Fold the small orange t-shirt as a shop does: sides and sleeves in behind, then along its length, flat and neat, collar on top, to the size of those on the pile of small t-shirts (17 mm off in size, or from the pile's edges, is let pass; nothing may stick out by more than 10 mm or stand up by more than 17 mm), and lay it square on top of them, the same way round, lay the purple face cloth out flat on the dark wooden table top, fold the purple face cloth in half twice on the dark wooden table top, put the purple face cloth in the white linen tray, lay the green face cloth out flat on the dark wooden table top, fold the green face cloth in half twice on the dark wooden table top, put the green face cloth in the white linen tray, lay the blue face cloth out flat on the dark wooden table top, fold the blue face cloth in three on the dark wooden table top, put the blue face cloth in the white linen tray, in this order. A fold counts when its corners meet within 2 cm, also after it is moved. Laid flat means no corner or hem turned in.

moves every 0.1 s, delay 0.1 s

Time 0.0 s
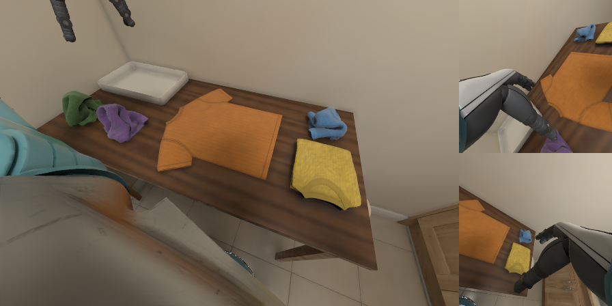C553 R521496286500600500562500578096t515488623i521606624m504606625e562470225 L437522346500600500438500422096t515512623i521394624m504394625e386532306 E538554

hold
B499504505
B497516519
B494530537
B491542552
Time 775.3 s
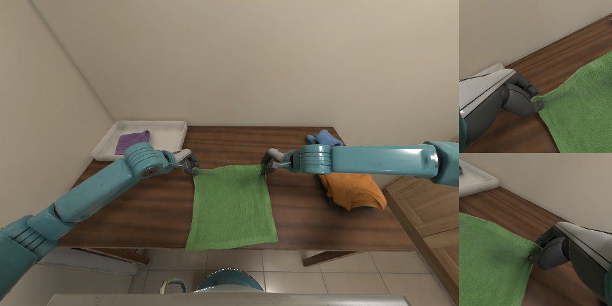C548 R532617331466594493501508600000t516542623i521556625m504554623e612547282 L469617332534594493499492400000t517459623i521444624m504446623e395586267 E500549

R500509515487500500500 L500509516487500500500
R500510515487500499500 L500510515487500500500
R500510515487500499500 L500510514486500500500
R500510514487500500500 L500510514486500500500m500501500
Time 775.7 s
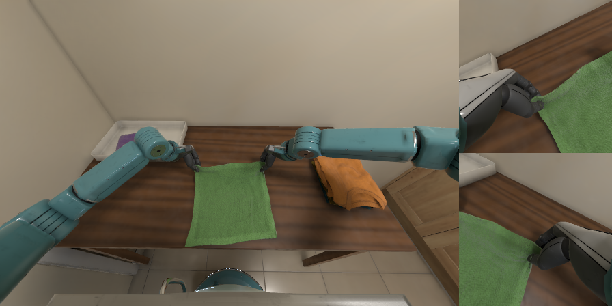C548 R533622338466590473501529596000t516542623i521556625m504554623e604544289 L469622338534590472499471404000t517459623i521444624m504446623e403584277 E500549

R500510513487500500500 L500510513487500500500
R500509511489500500500e483504510 L500509511490500500500
R499507508493500500500e486503508 L500507508493500500500
R499504504496500500500 L500504504
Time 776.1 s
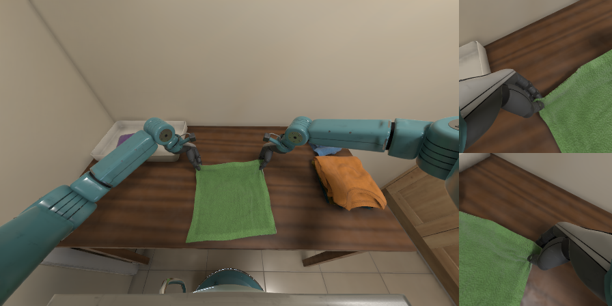C548 R533625342466585459501544590000t516542623i521555625m504554623e598546292 L469625342534584458499456410000t517459623i521444624m504446623e409582282 E500549

L499501501499500500500
hold
hold
L500500500
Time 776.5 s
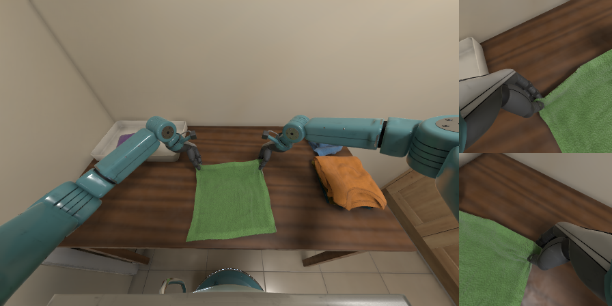C548 R532626343466583456501547588000t516542623i521555625m504554623e596547294 L469626343534583455499453412000t517459623i521444624m504446623e410582283 E500549

hold
hold
L500500499
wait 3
R500501500499500500500 L500501502499500500500
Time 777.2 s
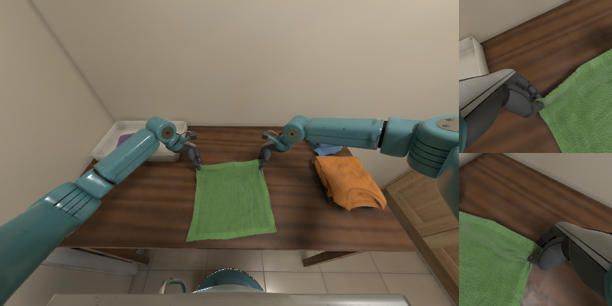C548 R532626343466583456501547588000t516542623i521555625m504554623e596546294 L469626343534583456499453412000t517459623i521444624m504446623e410582283 E500549

R500503501497500500500 L500503505497500500500
R501506503495500500500 L501505509495500500500
R501507505494500500500 L500507512494500500500
R500507505494500500500 L500508513494500500500
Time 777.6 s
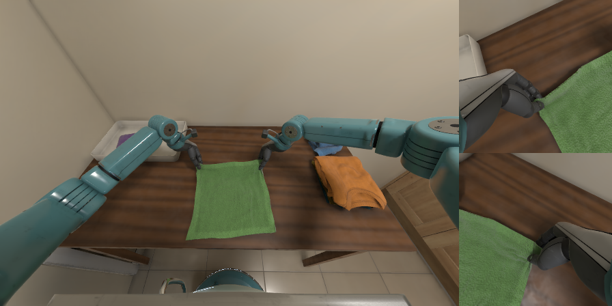C548 R533627343466581452501551586000t516542623i521555625m504554623e595548294 L469627345534580451499448414000t517459623i521444624m504446623e413581285 E500549

R500507504494500500500 L500507512494500500500
R500506503495500500500 L500505510495500500500
R500505502496500500500 L500504507497500500500
hold
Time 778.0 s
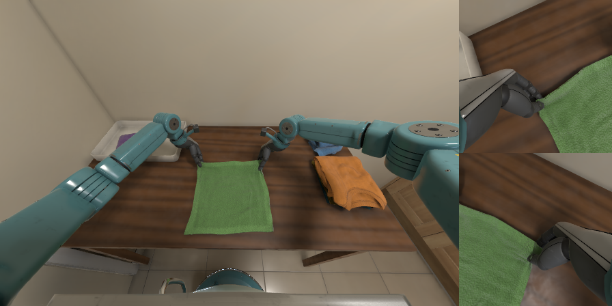C548 R533630345466576445501558581000t516542623i521555625m504554623e589552296 L469630350534576445499441419000t517459623i521444624m504446623e421577291 E500549

L500501501
hold
hold
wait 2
R500499499 L500500499499500501500m500501500
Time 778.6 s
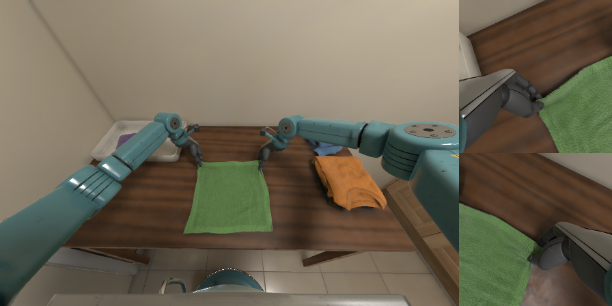C548 R533630345466576445501559581000t516542623i521555625m504554623e589552296 L469630350534576445499442419000t517459623i521444624m504446623e421577291 E500549

R500499498t501509497i499492497m500499500 L500499498t500491497i499507498m500499501
R500498498t500498500i500500499m500504501 L500498497t499501500i499500500m500495502
R500498497t500492501i500503500m500505502 L499497497t499507501i500496501m500494502
R500497496501500501500t500485502i500509500m500511502 L499497497501499500500t499513501i500490501m500490501
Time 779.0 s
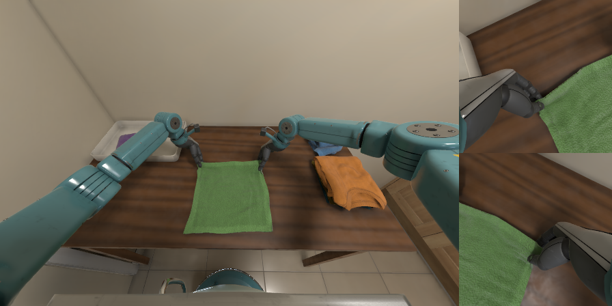C548 R533630344466576445501559581002t515540623i521557625m504557624e590551296 L469629349533576444499441419004t516461623i521443625m504442625e420578291 E500549

R500498497502500501500t500490502i500505501m500504501 L500498497502499500500t499508502i500495501m500497501
R500498500504500500500t500491500i500507500m500507500 L500498499504500500500t500508501i500493500m500494500
R500498503506500500500t500498500i500502500m500502500 L500498502506500500500t500502500i500498500m500497500
R500498504508500500500t500494500i500507500m500507500 L500499505508500500500t500507500i500493500m500492500
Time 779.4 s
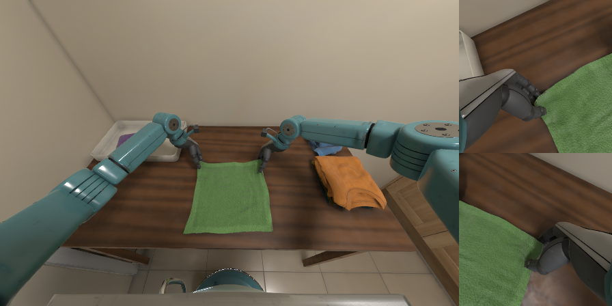C548 R533629344465579449500554584022t515528624i521565625m504565625e593550295 L469629349533579449500445416022t515472625i521434625m504435625e418579289 E500549

R500499506509500500500t500495500i500506500m500506500 L500500507509500500500
R500500508510500500500 L500500508510500500500
R500500509510500500500e503495499 L500499509510500500500
R500498509511500500500t500499500e504493499 L500497509511500500500
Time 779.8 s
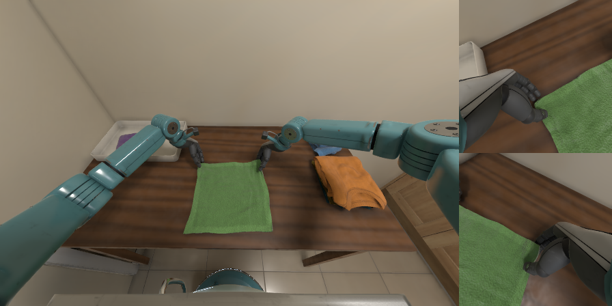C548 R533629347465585461501542591032t515523624i521571625m504571625e595549294 L469629353533585460500458409033t515477625i521429626m504429625e415580287 E500549

R500495508512500500500 L500495508512500500500
R500490505512500500500 L500490505513500500500
R500482503514500500500 L500482503514500500500
R500474500514500500500 L500475499514500500500
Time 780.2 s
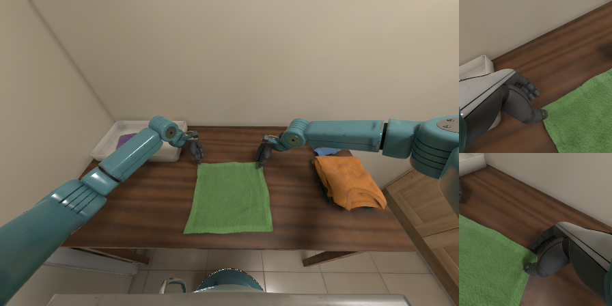C548 R533625350466591477501525597033t515523624i521571625m504571625e599545292 L469625356533591476500475403033t515477625i521429626m504429625e411582283 E500549

R500471497513500501500 L500472496513500499500e482498491
R500480497509500501500 L500481496508500499500
R500493498 L500493498503500500500
hold
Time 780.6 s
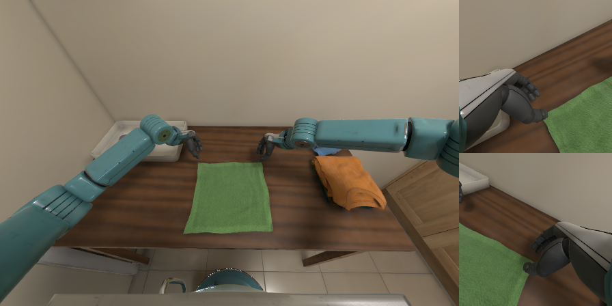C548 R533617350465593489500512599033t515523624i521571625m504571625e604543290 L469617355534593488500488401033t515477625i521429626m504429625e406582281 E500549

hold
hold
hold
hold
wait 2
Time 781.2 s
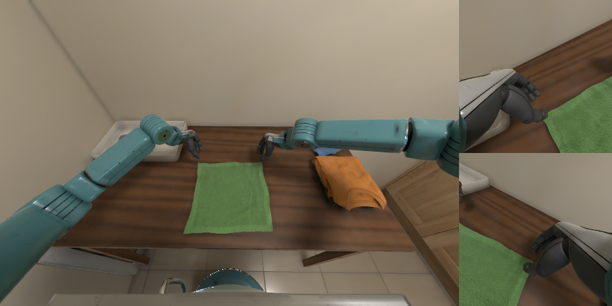C548 R533617350465593489500512599033t515523624i521571625m504571625e604543289 L469617355534593488500487401033t515477625i521429626m504429625e406582281 E500549

B496500500
B487500500
B474500501
B460500501
B450500501
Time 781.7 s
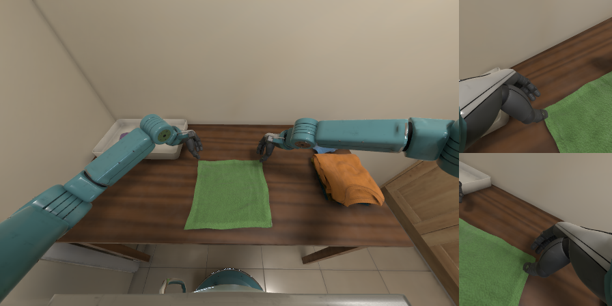C548 R533617350465593488500512599033t515523624i521571625m504571625e604542289 L469617355534593488500487401033t515477625i521429626m504429625e406581280 E500549

R501499498 B443500501
B439500502
B439500502
B443500501
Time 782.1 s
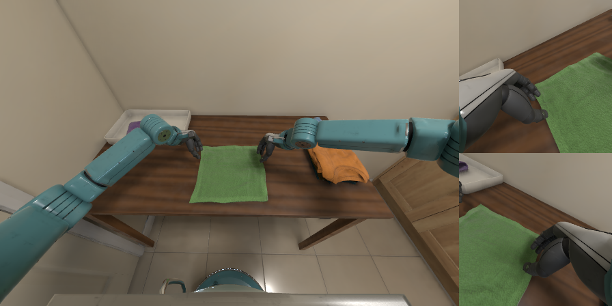C548 R533617350465593489500512599033t515523624i521571625m504571625e604543286 L469617355534593488500487401033t515477625i521429626m504429625e406582278 E500549

B450500501
B459500501
B471500501
B485500500
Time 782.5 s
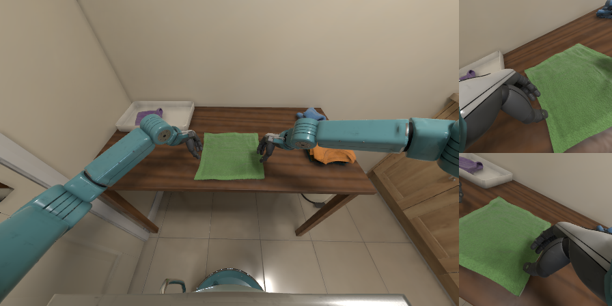C548 R533617350465593489500512599033t515523624i521571625m504571625e604543289 L469617355534593488500488401033t515477625i521429626m504429625e406582280 E500549

hold
hold
hold
hold
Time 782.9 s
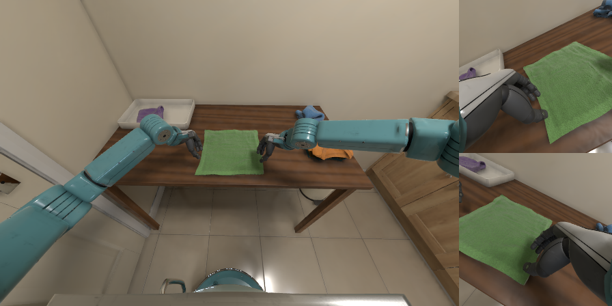C548 R533617350465593489500512599033t515523624i521571625m504571625e604543289 L469617355534593488500487401033t515477625i521429626m504429625e406581281 E500549

hold
hold
hold
R500500497500500499500t500494500i500506500m500506500 L500500496t500504500i500496500m500496500
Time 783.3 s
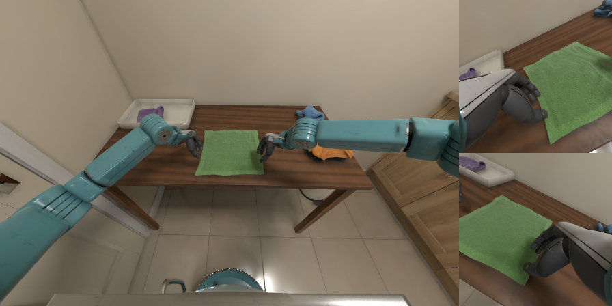C548 R533617350465593489500512599033t515523624i521571625m504571625e604543289 L469617355534593488500487401033t515477625i521429626m504429625e406582281 E500549

R499500494t500488500i500511500m500511500 L500500492500500501500t500510500i500490500m500490500
R499501491500500498500t500484500i500516500m500515500 L501501487500501503500t500514500i500486500m500486500
R499502489500500497500t500485500i500514500m500514500 L501502484500501503500t500516500i500484500m500484500
R499503488499500496500 L501503483499501503500
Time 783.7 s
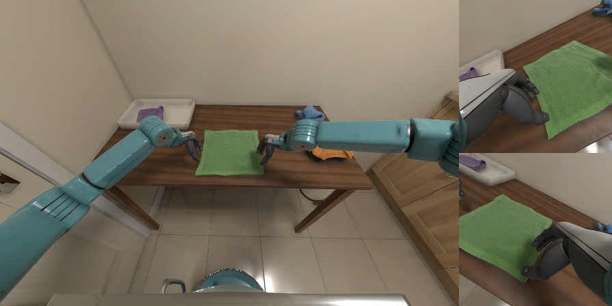C548 R533617347467594489501512599060t515510624i521585625m504584625e605543289 L469617351531594488499488401056t515488625i521417626m504417626e404582279 E500549

R498503489499500497500 L501504484499501503500
R498505490500500497500 L501505486499501503500
R498506491500500497500 L501506487500501503500
R499506492499499496500 L501506488500501503500
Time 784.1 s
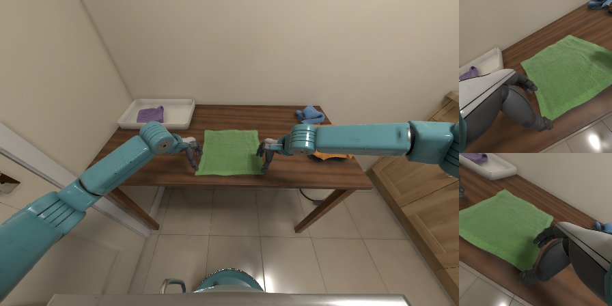C548 R532619343471595488501513599072t515503624i521590625m504590625e605543289 L469619346528595487499487401073t515497625i521409626m504409626e403583277 E500549

R499507493499499496500 L501507490499501503500
R499508494499500497500 L501507492499500503500
R499508495499500497500 L502508492500500503500
R499508496500500497500 L501508493500501503500
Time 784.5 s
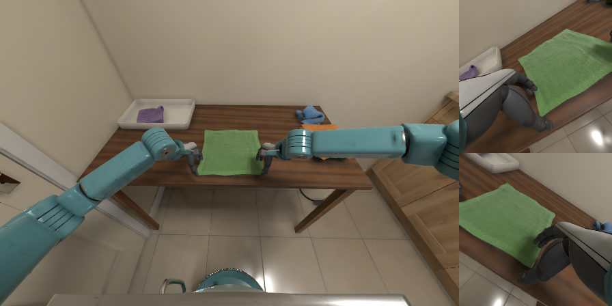C548 R532622340476596487502514599073t515503624i521590625m504590625e603544290 L469622341523596486499486401073t515497625i521409626m504409626e403585276 E500549

R499509497500500498500 L501509495
R500511498 L501511496
R501513499e496504502 L501513497
R500512499e496503502 L500511498
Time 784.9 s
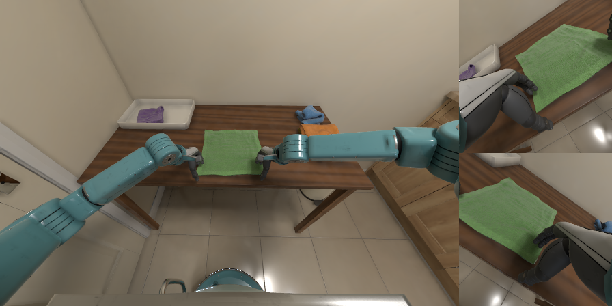C548 R532626339479597487502514599073t515503624i521590625m504590625e602547290 L470626339521597486498486401073t515497625i521409626m504409626e403586274 E500549

R499508500e497503501 L500509499
Re499503500 L500505499
hold
hold
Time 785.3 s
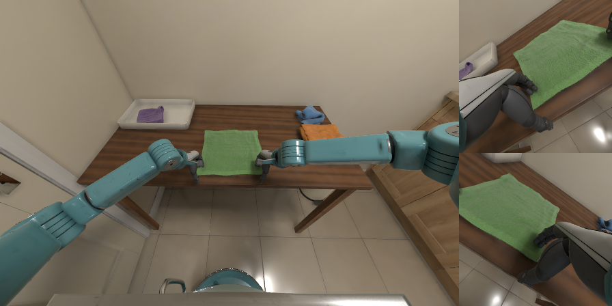C548 R532629339479597487502514599073t515503624i521590625m504590625e601548291 L470629338521597486498486401073t515497625i521409626m504409626e403587273 E500549

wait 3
R500500501 L500499502
hold
R500500501
hold
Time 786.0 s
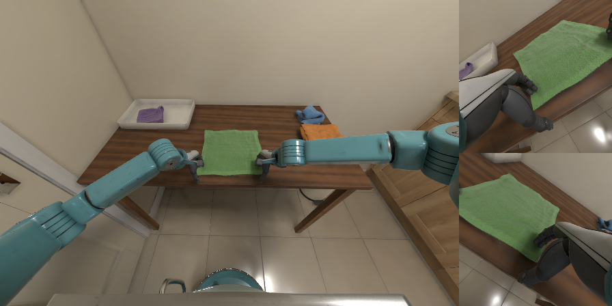C548 R532629339479597487502514599073t515503624i521590625m504590625e601548291 L470629339521597486498486401073t515497625i521409626m504409626e403587274 E500549

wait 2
R500502500 L500502500
R500504500 L500505500
R500505499 L500506499
R500505499 L501505499
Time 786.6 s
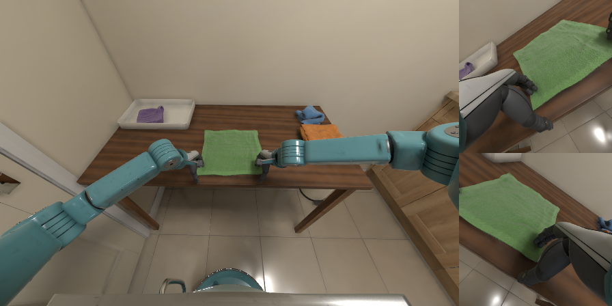C548 R532630339479597487502514599073t515503624i521590625m504590625e601548291 L470630339521597486498486401073t515497625i521409626m504409626e403588273 E500549

L501504500
L500503500
R500502500
L500502499
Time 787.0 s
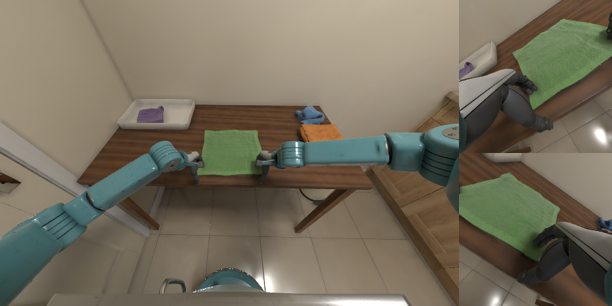C548 R532631339479597487502513599073t515502624i521590625m504590625e601549291 L470631339521597487498487401073t515497625i521409626m504409625e404588273 E500549

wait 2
Rm500501500
hold
Rm500502501
hold
Rm499502501
hold
R500501498 L500502498
R500501494 L500501494
R501501489 L500502489m499500501
R501501483 L500502484
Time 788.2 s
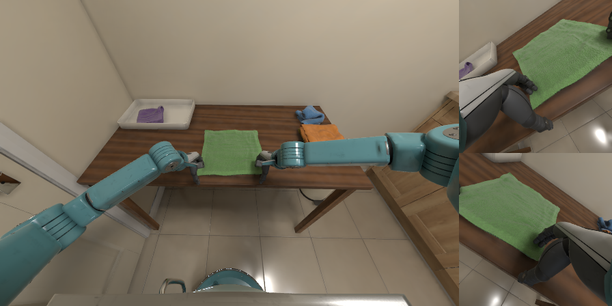C548 R532630338479597487502513599074t515502624i521590625m504593626e602549290 L470631337521597487498487401074t515497625i521409626m504408625e403588272 E500549

R500501480m500499500 L500501482m499501500
R500500480 L499501481
R500500480m500498500 L499501481m500502500
R500500480 L499500481
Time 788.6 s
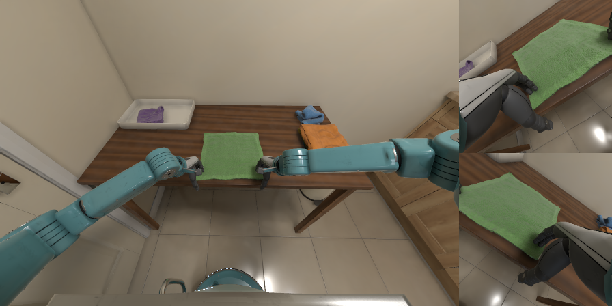C548 R532630331479597487502513599074t515502624i521590625m504593625e604550288 L470631331521597487498487401074t515497625i521409626m504408625e401589269 E500549

R501500481m501498500 L500500481m500502500
R500500481 L500500482
R500501483 L500500484
R499501486m500499500 L500499487
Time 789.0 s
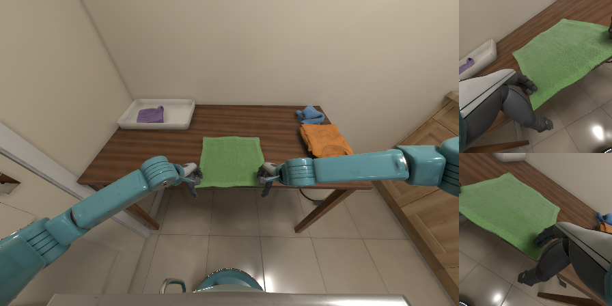C548 R532630322479597487502514599073t515502624i521590625m505591625e607552285 L469630323521597487498487401073t515497625i521409626m504409625e397590264 E500549

R500501491 L500500492
hold
hold
Rm499499500 L500500500m501500500
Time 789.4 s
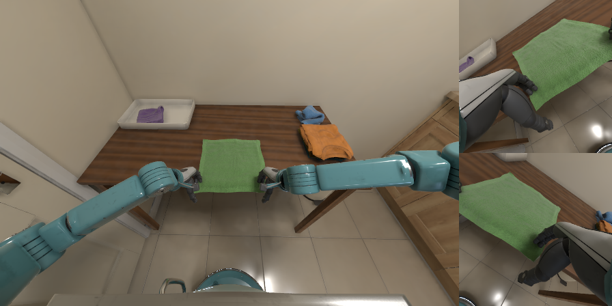C548 R532630319479597487502514599073t515502624i521590625m505591625e608552285 L470630320521597486498486401073t515497625i521409626m504410625e397590263 E500549

hold
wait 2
R501501500506500499500 L500500500506500501500
R501501500513500499500 L500500500513500501500
R501502498517500500500 L500502499516500500500
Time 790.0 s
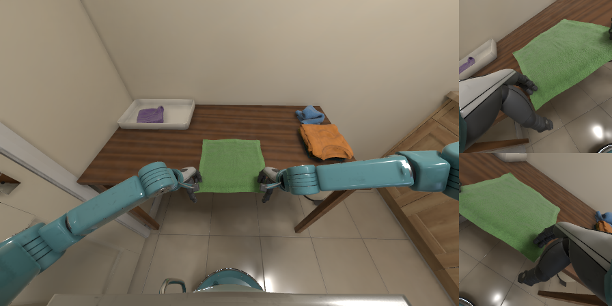C548 R532630319480598492502508600072t515502624i521590625m504590625e608554283 L469630320520598492498492400073t515497625i521409626m505410625e396591261 E500549

R500504498517500500500m500501500e501517493 L500505498517500500500
R499506498517500500500e499518494 L500506498517500500500
R499506498517500500500e498520494 L500506498517500500500
R500506499517500500500e498521492 L501506498517500500500
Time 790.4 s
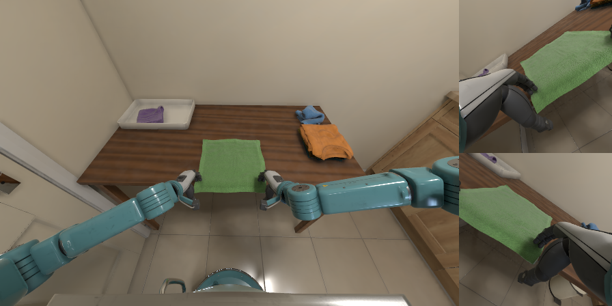C548 R532632319480597516502484599073t515502624i521590625m504590625e608562281 L469632321520597515498516401073t515497625i521409626m505410625e394594252 E500549

R500506499517500500500e496520493 L501506499517500500500
R500507500517500500500 L500506500517500499500
R500507500517500500500 L500507500517500499500
R500506500517500500500 L500506501517500500500
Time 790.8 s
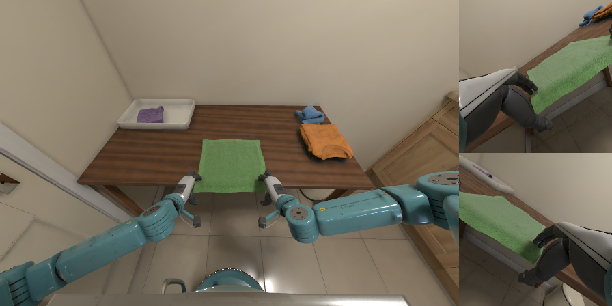C548 R532634320480591537502463593073t515502624i521590625m504591625e607568278 L470634321521591535498537407073t515497625i521409626m505410625e394596245 E500549

R499506501517500500500t500502500i500498500m500498500 L500506501517500500500i500502500m499502500e507508482
R500506502517500500500t500506500i500496500 L500505502517500500500i500501500m499501500e508507484
R500505503517500500500t500502500i500498500 L500505503517500500500t501494500i500504500m500503500e510508486
R500504504517500500500t500503500i500498500m500499500 L499504504518499500500t501497500e511508489
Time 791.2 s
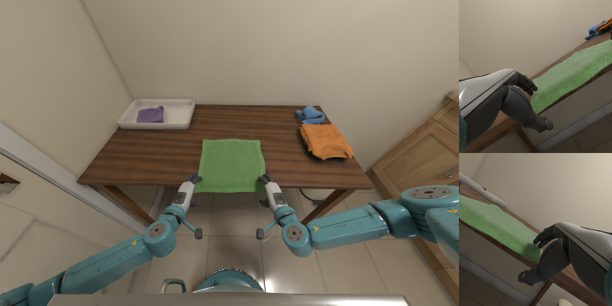C548 R532636321481578560502439579068t515506624i521588625m504589625e603578275 L470636322522578559499560420072t515497625i521410626m504411625e398600236 E500549

R499504505517500500500t500508500i500494500m500496500 L500504504518499500500t500497500i500504500m500504500e512508493
R500504505517500500500t500503500i500497500 L500504505517500500500t500497500i500503500e511507497
R500503505516500500500t500505500i500496500 L500503505516501500500i500501500m500501500
R500498510510500500500t500499500i500499500m500498500 L501497510510501500500t500500499i500501500m500502500
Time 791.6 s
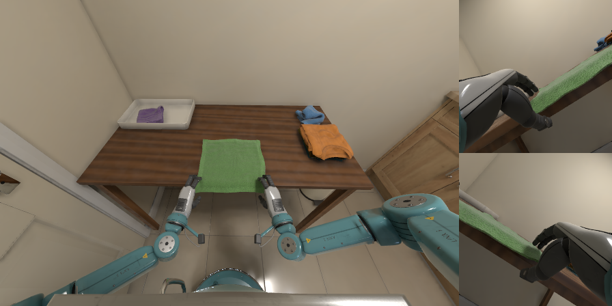C548 R532637324481561577501422562059t515511624i521584625m504586625e597584274 L469637325522561576499578437063t515492625i521415626m504415625e402603234 E500549

R500493514t500503500i500497500 L501492515504500500500t500497500i500504500m500505500
R500490510t501510500i500493500m500496500e501492507 L500490511t500496500
R500490503t500504500i500495500m500495500 L500490503t500495500i500504500m500505500
R500491498t500503500i500496500m500495500 L500491498t500496500i500505500m500505500
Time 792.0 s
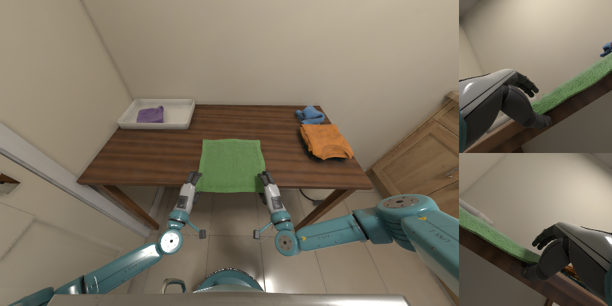C548 R532634328481556580502418557049t516516624i521578625m504583625e597582276 L470634329522556580499582442056t515489625i521418626m504419625e403603236 E500549

R500493497t499503500i500496500m500495500 L500493497t500494500i500505500m500505500
R500497497i500495500m500495500 L499496497t500496500i500505500m500505500
R500499497t500504500i500495500m500493500 L499499497t500494500i500506500m500505500
R500501497t500504500i500495500 L500501497t500491500i500506500m500505500
